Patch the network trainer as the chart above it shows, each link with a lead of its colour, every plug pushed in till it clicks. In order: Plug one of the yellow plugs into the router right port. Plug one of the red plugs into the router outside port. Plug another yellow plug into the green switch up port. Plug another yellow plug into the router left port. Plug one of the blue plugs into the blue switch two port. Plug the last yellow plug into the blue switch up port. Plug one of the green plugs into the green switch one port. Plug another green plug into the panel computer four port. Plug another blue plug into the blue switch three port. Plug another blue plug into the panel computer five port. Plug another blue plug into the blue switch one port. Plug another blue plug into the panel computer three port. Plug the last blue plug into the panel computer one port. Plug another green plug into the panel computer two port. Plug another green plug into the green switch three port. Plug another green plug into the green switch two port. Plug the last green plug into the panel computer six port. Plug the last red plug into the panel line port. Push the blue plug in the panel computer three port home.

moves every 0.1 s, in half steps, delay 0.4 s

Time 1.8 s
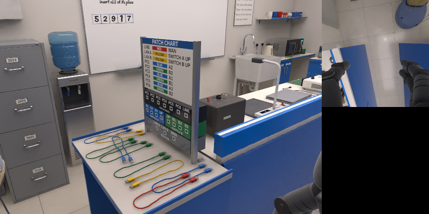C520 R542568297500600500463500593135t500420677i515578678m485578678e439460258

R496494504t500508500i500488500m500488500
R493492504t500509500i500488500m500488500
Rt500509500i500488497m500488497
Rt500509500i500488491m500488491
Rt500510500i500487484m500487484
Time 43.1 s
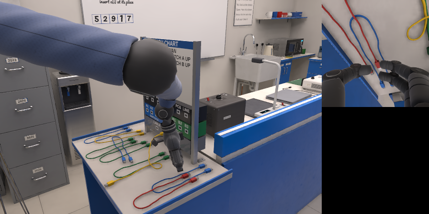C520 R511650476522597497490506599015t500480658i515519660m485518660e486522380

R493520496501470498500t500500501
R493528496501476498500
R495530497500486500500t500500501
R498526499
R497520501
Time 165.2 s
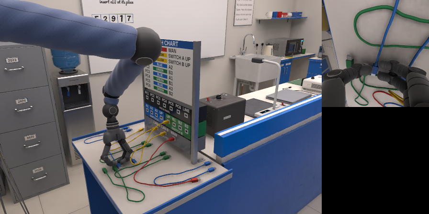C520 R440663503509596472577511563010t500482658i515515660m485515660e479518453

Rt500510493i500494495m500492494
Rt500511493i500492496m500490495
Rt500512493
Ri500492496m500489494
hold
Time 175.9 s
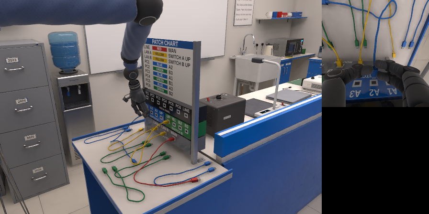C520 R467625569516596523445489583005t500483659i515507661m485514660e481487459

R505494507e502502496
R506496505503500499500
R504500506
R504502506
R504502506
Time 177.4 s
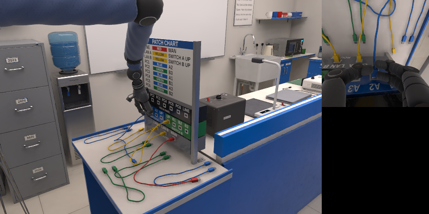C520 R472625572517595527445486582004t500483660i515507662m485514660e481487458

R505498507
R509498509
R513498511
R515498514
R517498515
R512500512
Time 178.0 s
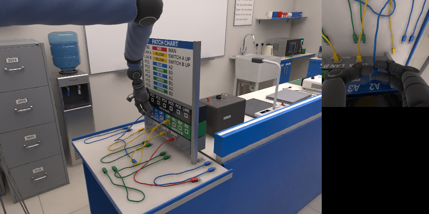C520 R472625572517595527445486582004t500483660i515507662m485514661e481487458

hold
hold
hold
hold
hold
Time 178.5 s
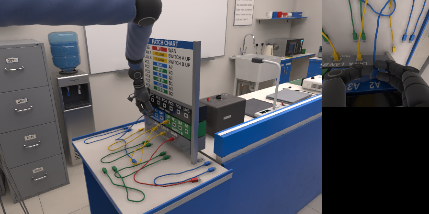C520 R473625573516595527444487582004t500483660i515506662m485514660e481488459

hold
R514500513
R517500515
hold
R515500514
R509500509
R502500505
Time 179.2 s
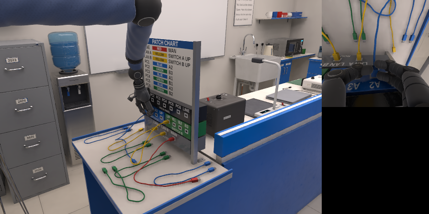C520 R473625573516595527444487582004t500483660i515506661m485514660e481488459

R496500503
R493500501e500496504
R495500502e499496506
R500500504e500506504
hold
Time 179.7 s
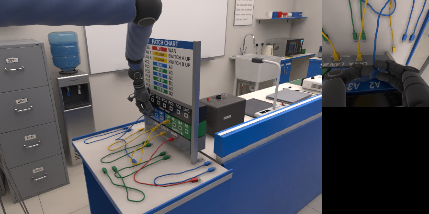C520 R473625573517595527444487582004t500483660i515506661m485514660e481488459

hold
hold
hold
R497498501
hold
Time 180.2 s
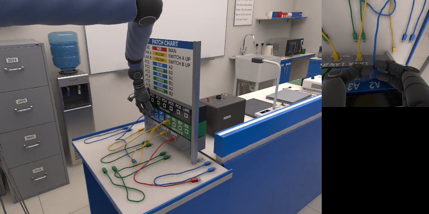C520 R473625573517595527445486582004t500483660i515506661m485514661e481487459

hold
hold
R496496500
hold
hold
hold
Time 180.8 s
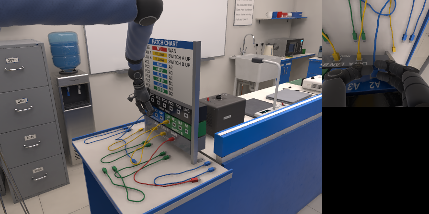C520 R473625573517595527445486582004t500483660i515506662m485514661e481487458

Rt500521486m500483490
Rt500518488i500486490m500486492
Rt500508495i500499495m500495496
Rt500496499i500512498m500505498
Rt500492501i500515499m500508500
Rt500491501i500515500m500509500
Rt500495499i500508500
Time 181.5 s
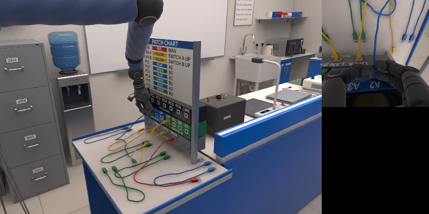C520 R473625573517595527445486582004t500483660i515507662m485514661e481487458

Rt500499498i500502500m500502500
R500498500t500501499
hold
hold
R494498499
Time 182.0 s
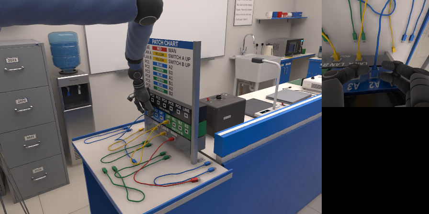C520 R473624573516595527445486582025t500475659i515523660m485523660e481487458

R491496500
R481490493
R467482486
R445478480498500499500
R426474477496502498500e494482513
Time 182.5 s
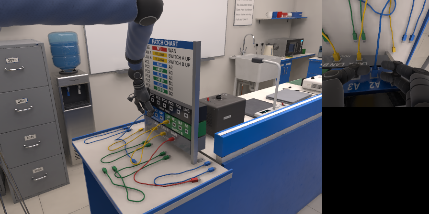C520 R473625573516595527445486582024t500476659i515523660m485523660e481487458

R414488498492502498500e477488551
R409510531487500498500
R428538561486500497500
R459560580484500497500
R491568587487502496500e424556614
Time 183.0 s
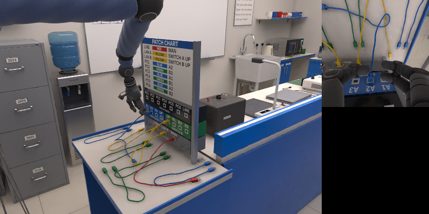C520 R460620568518595526445488583024t500476659i515523660m485523660e481484458

R511570583487502496500e424560601
R523566571490500497500e430562584
R527562558493500496500e437558565
R532542544497500496500
R526534528
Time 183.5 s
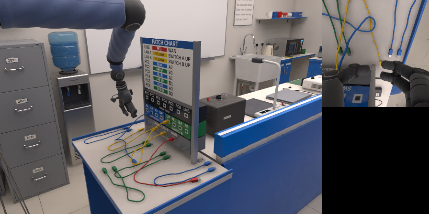C520 R449634586520597513445500584024t500476659i515523660m485523660e466492485

R521522517
R514512509
R505504503
R500500500
hold
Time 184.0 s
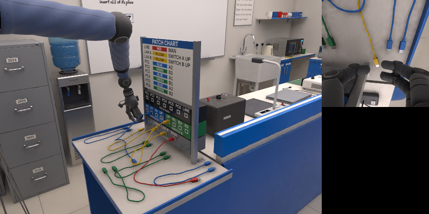C520 R456648599521598507446506584024t500476659i515523660m485523660e451505501

hold
R500498500
R499506502500498500500
R499514502500496500500
R499526502500492500500e492538503
R499532502501490498500e495548493
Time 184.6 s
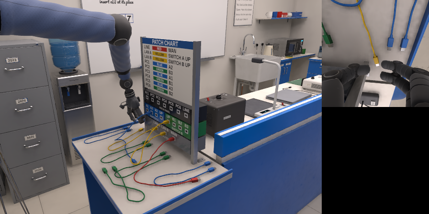C520 R458649600521597508445505584024t500476659i515523660m485523660e451507501

R498538499501490498500e492548498
R500536500501492498500
R496532498
R497522501
R497516501
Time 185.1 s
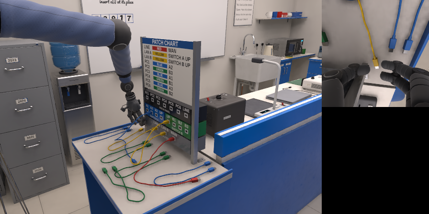C520 R458655600521597509441505581024t500476659i515523660m485523660e450512501

R498512499
R498506499
R498502499
hold
hold
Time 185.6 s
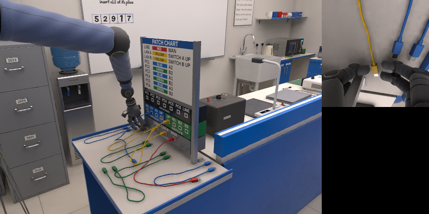C520 R458663600521597510438506579024t500476659i515523660m485523660e448519501

hold
R496498498t500505500i500495500m500495500
hold
R496498498m500495500
Rt500498500i500496500m500495500
R496498500i500496500m500501500
R496500500i500496501
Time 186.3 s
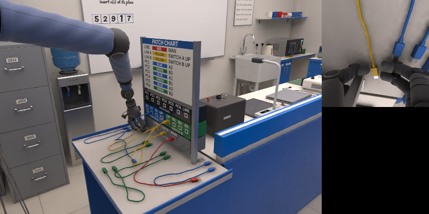C520 R458664600521597510439505579022t500477659i515521660m485522660e448520501

Ri500496500m500502500
R498500499i500496501
Ri500495500
Ri500496501
Rt500502500i500501501
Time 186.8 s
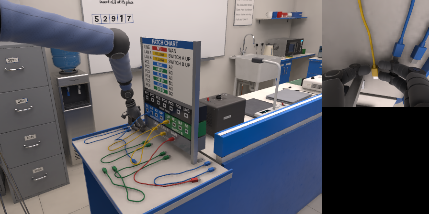C520 R458664600521597510438505579016t500478659i515514660m485519660e448520501

Rt500507498i500498499m500495498
Rt500511495i500495497m500492496
Rt500512494i500492496m500490496
Rt500511495m500490496
Ri500492496
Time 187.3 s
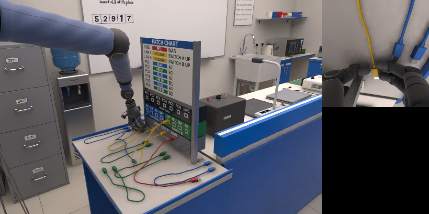C520 R458664600521597510438505579013t500478659i515509659m485519660e448520501

Rt500511495i500491496
Rm500490496
Rm500489495
hold
R496494498t500516491i500486493m500485493
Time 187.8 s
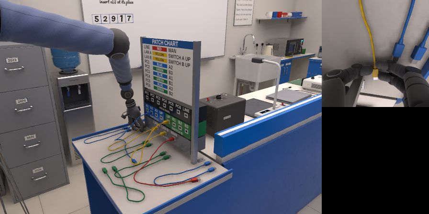C520 R458664600521597510438505579007t500483657i515509659m485517660e448520501

R496486498t500517490i500485492m500484492
R492474498m500486493
R485460495t500514492i500487493m500489495
R478444491
R473430487
R466422479502502501500t500515491i500486492m500488494e528448483
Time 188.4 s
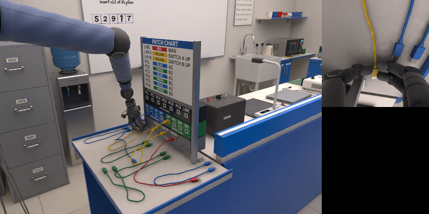C520 R458663600521597510439506579006t500483658i515509660m485514660e448519500

R459416471503502504500t500517490i500485491m500487493e535442475
R455414460503502504500t500519489i500483490m500485492e537444465
R457416452505502504500t500520488i500482489m500484491e542450456
R464422442505502503500e547450445
R472432431505504504500t500520487
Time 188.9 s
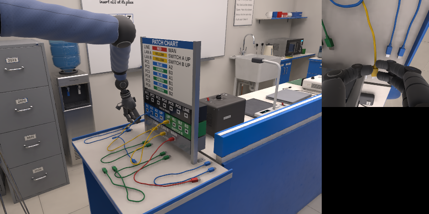C520 R451646596521597511439504579006t500483659i515509661m485514660e455508496

R489434423505504504500
R507448412505504504500
R524462409505504504500e555476405
R542476409505502504500e553480397
R556488416505502504500e549490395
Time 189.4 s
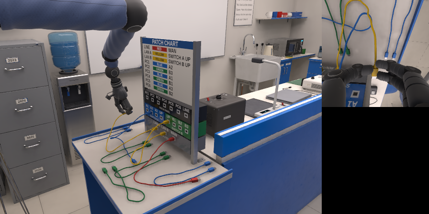C520 R442625581519597516441498581006t500484659i515509662m485515660e468493483

R566500423505502504500e544502392
R576506435505502504500t500519488i500483489m500484491
R584514447503502504500t500515490i500485491m500487493
R584518461502502501500t500515491i500486492m500488494e521516430
R575520479e511510459
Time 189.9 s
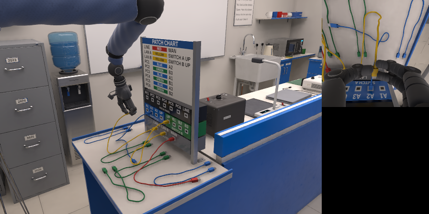C520 R452618558516596521443492582006t500484659i515509662m485515660e482486456

R559518493
R543512503
R528506507
R516502508
R506500505
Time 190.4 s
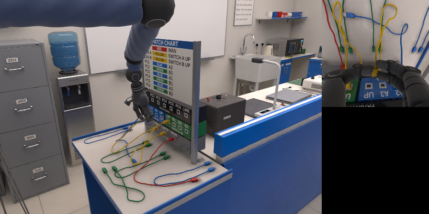C520 R474623547515596523444489582006t500483659i515509662m485514661e488488436

hold
hold
hold
hold
R501494503501500503500
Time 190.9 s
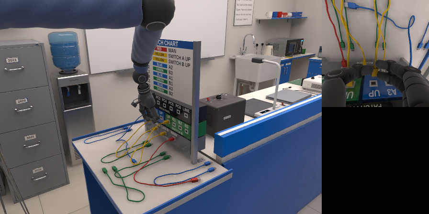C520 R480625548515596523444489582006t500483659i515509662m485514661e489490435

R505490504
R508488506502500505500
R509490509501498507500
R510494507
R507496508501500503500
R504498506
R502500505
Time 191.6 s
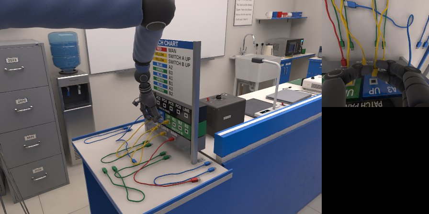C520 R482624549513596524445487582006t500483659i515509662m485514661e489490434

R502502505
R504502506
R505500504
R503496504
Rt500517489i500484490m500486492
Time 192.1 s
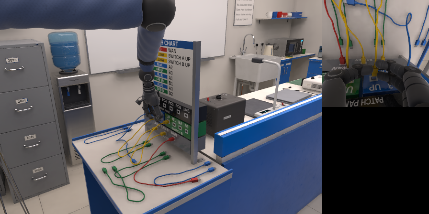C520 R484624551510596524445485582006t500483659i515509662m485514661e489491434

R499496502t500519488i500483489m500485491
Rt500520487i500481488m500483491
hold
hold
Rm500483490
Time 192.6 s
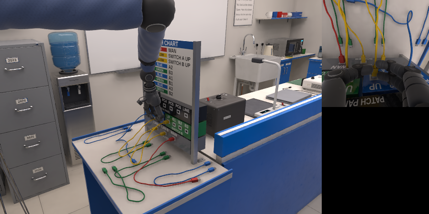C520 R486624552510596524445485582006t500483659i515509662m485514661e489491434

hold
hold
R503496504e497500510
R507496508e498496508
R509496509
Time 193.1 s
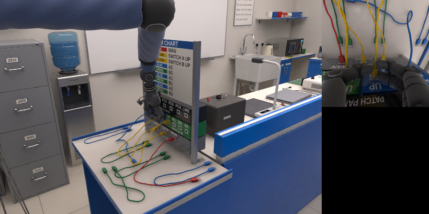C520 R486624552510596524445485582005t500483660i515509662m485514661e489491434

R511496510
R514496511
R516496512
hold
hold
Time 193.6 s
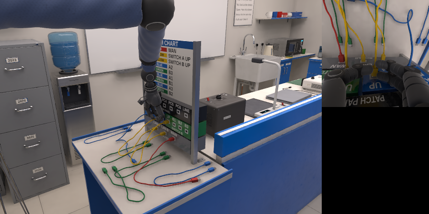C520 R486624552510596524445485582005t500483660i515509662m485514661e488490435

hold
hold
R513494511
R516494512
hold
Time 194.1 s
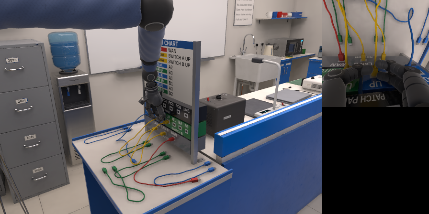C520 R488624553510597524444485582005t500483660i515509662m485514661e488491436

hold
R507494508
R500494504
R497496501
R494496499
R497496501
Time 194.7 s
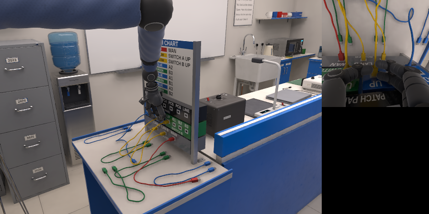C520 R488624553510597524444485581005t500483660i515509662m485514661e488491436

R500496504
hold
hold
hold
R497498501
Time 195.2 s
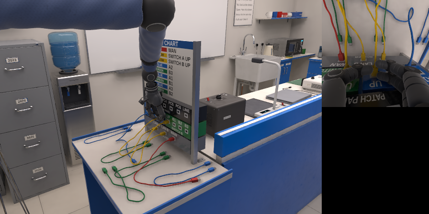C520 R488624553510596525444485582005t500483660i515509662m485514661e488491435

hold
hold
hold
R497496501
hold
hold
